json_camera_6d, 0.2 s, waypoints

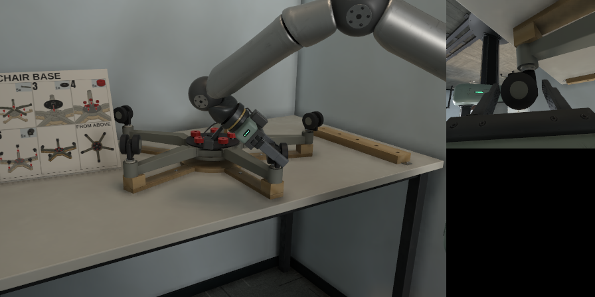R 131 15 1005, 76 61 21, -1 -30 95, 71. Camera 427, 1 -95 -30
{"arm": {"position": [0.131, 0.015, 1.005], "rotation": [-0.648, 0.729, 0.221, -0.015, -0.303, 0.953], "gripper": 0.071}}

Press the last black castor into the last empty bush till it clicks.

{"arm": {"position": [0.131, 0.011, 1.004], "rotation": [-0.648, 0.729, 0.221, -0.015, -0.303, 0.953], "gripper": 0.071}}
